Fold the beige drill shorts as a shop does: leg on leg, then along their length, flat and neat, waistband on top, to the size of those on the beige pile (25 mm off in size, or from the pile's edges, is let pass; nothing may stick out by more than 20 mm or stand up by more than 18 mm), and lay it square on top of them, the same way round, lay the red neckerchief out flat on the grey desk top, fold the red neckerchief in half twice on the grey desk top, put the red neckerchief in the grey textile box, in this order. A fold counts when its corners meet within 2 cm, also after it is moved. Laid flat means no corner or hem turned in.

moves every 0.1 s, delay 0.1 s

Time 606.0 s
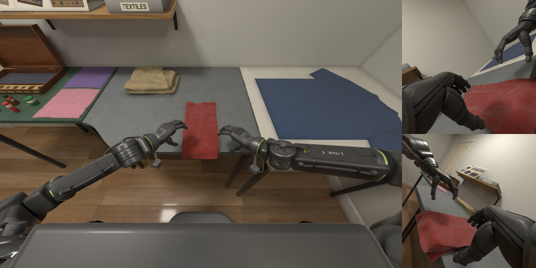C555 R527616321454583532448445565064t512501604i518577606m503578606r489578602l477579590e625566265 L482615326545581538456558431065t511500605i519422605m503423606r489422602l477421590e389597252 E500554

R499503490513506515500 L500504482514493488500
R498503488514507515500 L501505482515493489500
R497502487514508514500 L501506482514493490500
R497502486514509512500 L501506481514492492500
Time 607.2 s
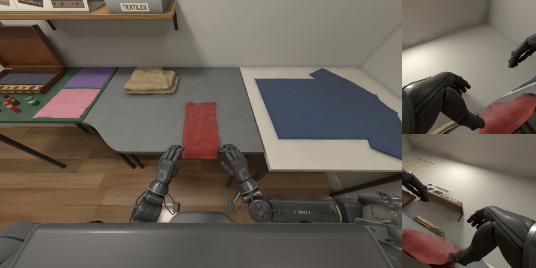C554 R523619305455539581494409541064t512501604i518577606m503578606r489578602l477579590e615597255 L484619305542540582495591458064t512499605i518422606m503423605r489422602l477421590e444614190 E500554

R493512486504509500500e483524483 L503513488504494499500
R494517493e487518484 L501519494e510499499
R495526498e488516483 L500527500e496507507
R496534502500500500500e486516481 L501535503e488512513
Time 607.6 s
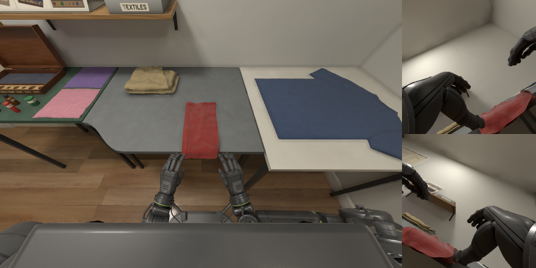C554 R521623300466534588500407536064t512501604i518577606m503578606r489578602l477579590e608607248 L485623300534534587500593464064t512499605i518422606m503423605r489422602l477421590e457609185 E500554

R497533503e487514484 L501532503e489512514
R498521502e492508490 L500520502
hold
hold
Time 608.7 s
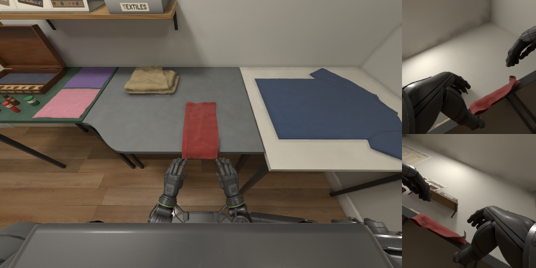C554 R520634301466534588500407536064t512501604i518577606m503578606r489578602l477579590e603612243 L486634301535534587500593464064t512499605i518422606m503423605r489422602l477421590e453613189 E500554

hold
hold
R488501501e491508495 L499500502
R477501502e481515492 L499501505e495504505
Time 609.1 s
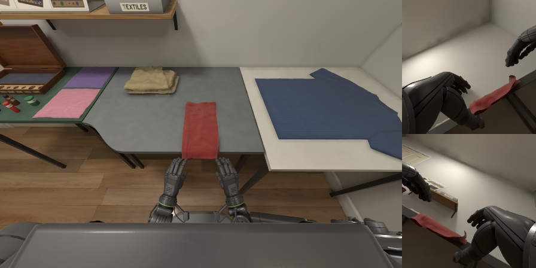C554 R520634301466534588500407536064t512501604i518577606m503578606r489578602l477579590e603612243 L486634301535534587500593464064t512499605i518422606m503423605r489422602l477421590e454613189 E500554

R469502506e474519494 L498501510e493507509
R469501509e474517501 L498501513501500499500e493509512
R475502515 L499501516e495510514
R482501519 L500501519e497511516
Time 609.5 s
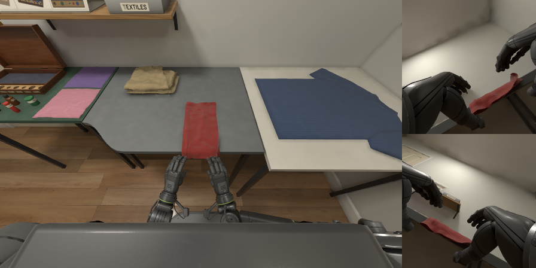C554 R510635303466534588500407536064t512501604i518577606m503578606r489578602l477579590e596618241 L486635305535534588500593464064t512499605i518422606m503423605r489422602l477421590e452615192 E500554

R490500524 L500501522e499511518
R494499527 L500500524e500512520
R498500528 L499500525e501512520
R500500527 L500499524
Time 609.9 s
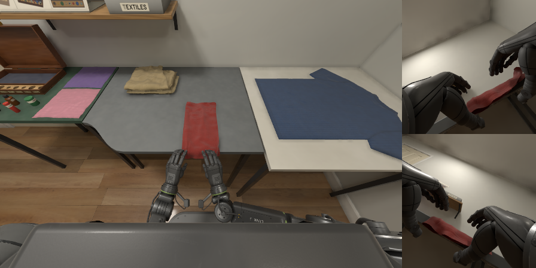C554 R506635312466534588500407536064t512501604i518577606m503578606r489578602l477579590e591620245 L486635313535533588500593464064t512499605i518422606m503423605r489422602l477421590e451619198 E500554

R501500519 L500499516
hold
R500499502
hold
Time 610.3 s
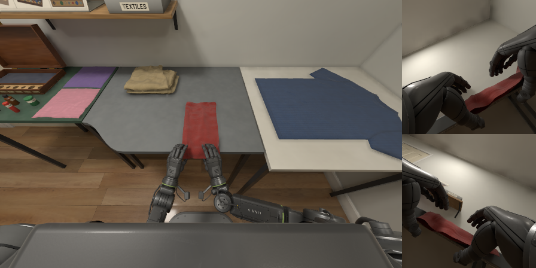C554 R506635318466534588500407536064t512501604i518577606m503578606r489578602l477579590e590620249 L486635318535533588500593464064t512499605i518422606m503423605r489422602l477421590e452622203 E500554

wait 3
R500499499t500508501i500496500m500495500r500494500l500495501 L500499500t500497500i500504500m500506501r500506500l500505502
R500498498t500513501i500490500m500489500r500488500l500489501 L500498499t500491500i500510500m500511501r500512500l500510502
R500498498500501500500t500513500i500489499m500488499r500487500l500489501 L500497499t500491500i500511500m500512500r500512500l500512501
R500497498t500509500i500490500m500488500r500489500l500495500 L499497498t500491500i500510500m500511500r500511500l500511500
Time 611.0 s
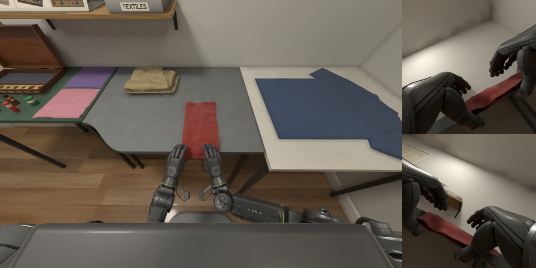C554 R506634318466534588500407536048t512510605i518570606m503570606r489569602l477570592e590620249 L486634318535533588500593464051t512493605i518429606m503431606r489430602l477429592e452622203 E500554

R500497498t500502500i500495500m500494500r500495500l500495500 L499497498t500492500i500504500m500506500r500505500l499503500
R500496498t500503500i500495500m500496500r500497500l500496500 L500497498t500493500i500506500m500504500r500504500l499503500
R500497498t500500499i500499500r500498500l500495500 L500497499499500500500t501494499i500507499m500504499r500507500l500507500
R499497498t501508498i500496499m500497499r500494500l500494500 L500497499t500499500i500503500m500501500r500501500l500501500
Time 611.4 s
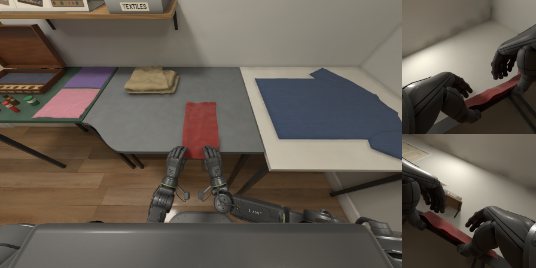C554 R507633317467534588500407536034t513516605i518562605m503562606r489562602l477564592e590620248 L486633317535534587500593464033t512484605i518438606m503439606r489438602l477436592e451622202 E500554

R499497497t500502500i500498500m500499500r500500501l500499500 L500496498t500499500l500499500
R500496497t500504500i500497500m500498500r500497500l500497500 Li500499500
R500496498t500499500i500500501m500501500r500502500l500503500 L500497498m500499500
R500497498t500499500i500501500 L500497498
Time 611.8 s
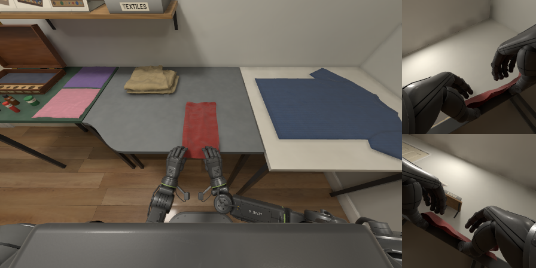C554 R507632317467534588500407536027t513520604i518559605m503559605r489559602l477560592e591620248 L486632317535534587500593463030t513482605i518440605m503440606r489439602l477437592e451621202 E500554

R500497498 L500497498
Rr500501500 L499497499
hold
hold
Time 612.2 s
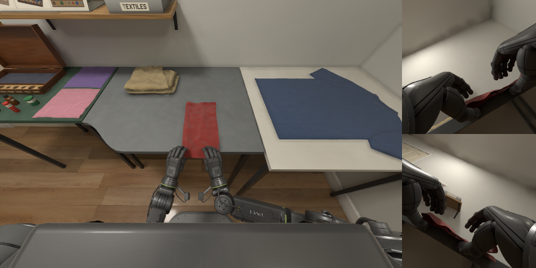C554 R507632316467534588500407536029t513519604i518561605m503561605r489561602l477563592e591620248 L486632317535534587500593463030t513482605i518440605m503439605r489439602l477437592e451621201 E500554

hold
Rt500502500i500498500m500498500r500497500l500497500 L500500499t500496500i500503500m500503500r500503500l500502500
Rt500504500i500496500m500495500r500495500l500495500 Lt500494500i500505500m500505500r500505500l500504500
Ri500496500r500495500l500495500 Lt500494500i500505500m500506500r500505500l500504500
Rt500504500i500496500m500495500r500495500l500495500 Lt500494500i500505500m500506500r500505500l500505500
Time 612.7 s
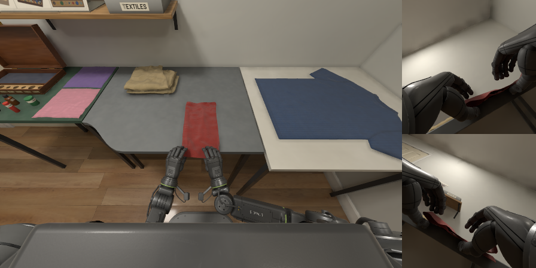C554 R507632316467534588500407536024t513521604i518558605m503558605r489557602l477559592e591620248 L486631317535534587500593463022t513478605i518443605m503443606r489442602l477440592e451621201 E500554

Ri500495500m500495500r500495500l500495500 Lt500495500i500505500m500506500r500505500l500505500
Rt500503500m500495500r500495500l500495500 Lt500495500i500505500m500506500r500505500l500505500
Rt500503500i500495500m500495500r500494500l500495500 Lt500494500i500505500m500506500r500505500l500506500
Rt500503500i500495500m500495500r500494500l500495500 Lt500494500i500505500m500506500r500505500l500506500
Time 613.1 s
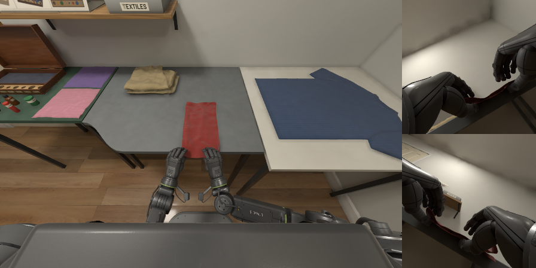C554 R507632316467534588500407536016t513524604i518553605m503552605r489552602l477554592e591620248 L486631317535534587500593463011t513473605i518448605m503449606r489448602l477445592e451621201 E500554

Rt500503500i500495500m500495500r500494500l500495500 Lt500494500i500505500m500506500r500505500l500506500
Rt500504500i500495500m500495500r500494500l500495500 Lt500494500i500506500m500506500r500505500l500506500
Rt500504500i500495500m500495500r500494500l500494500 Lt500494499i500506499m500506499r500505500l500506500
Rt500504500i500495500m500495500r500494500l501494500 Lt500492499i500507499m500506499r500506500l500506500
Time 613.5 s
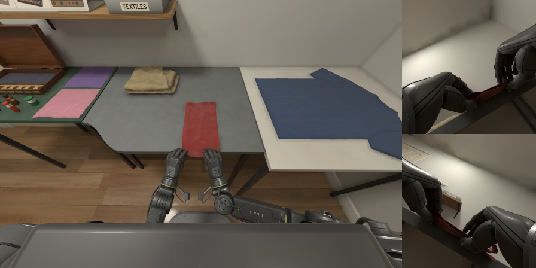C554 R507632316467534588500407536005t513528604i518547606m503545605r489543603l476547592e591620248 L486631317535534587500593463000t513467606i518454606m503456607r489455602l477453592e451621201 E500554

Rt500504500i500494499m500495500l501494500 Lt500495499i500507498r500506500l500506499
Rt499504500i500494499m500495500
Rt500506500 Lt500486496i499507498m501507497
Rt500507499 Lt501479493i498510496m501508496
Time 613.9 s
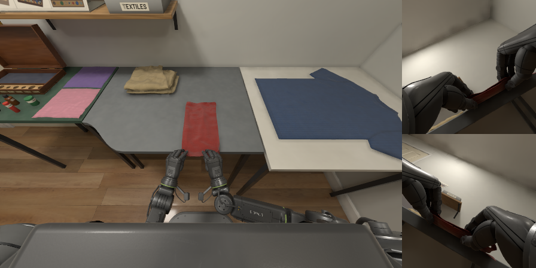C554 R507632316467534588500407536000t512529605i518542606m503541606r489540603l477540592e591620248 L486631317535534587500593463000t513468606i519456606m503458607r489461602l476460591e451621201 E500554

Rt501510497i499496499m501495498 Lt502473490i498513495m501510495
Rt502517494i498491497m501493497 Li498513495
Rt503523491i498488495m501492496 Lt502473490
Rt503523491
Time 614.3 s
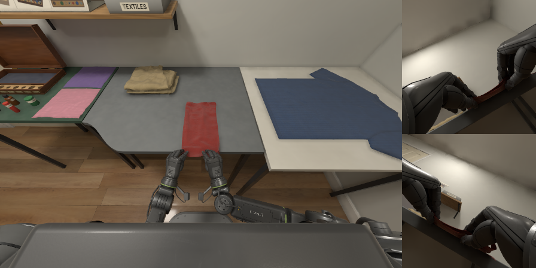C554 R507631316467534588500407536000t512530605i517542605m502541607r489539603l477540592e591620248 L486631317535534587500593463000t514467606i521457606m501459607r489461602l476460591e451621201 E500554

hold
hold
R499500498 L500500498
R499500496 L500500496
R499499494 L500499494
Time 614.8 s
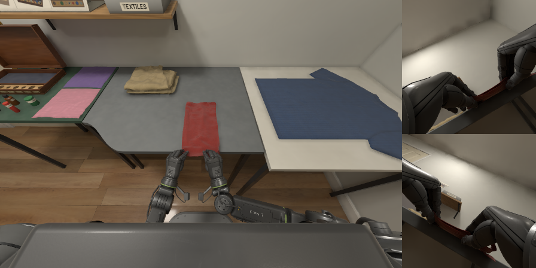C554 R507631316467534588500407536000t510530605i515542605m501541607r489539603l477540592e591620248 L486631316535534587500593463000t514467606i521457606m501459607r489461602l476460591e451621201 E500554

R499499493 L500499494500500501500
R500500493499499501500 L500499494
R500500494 L500500494
hold
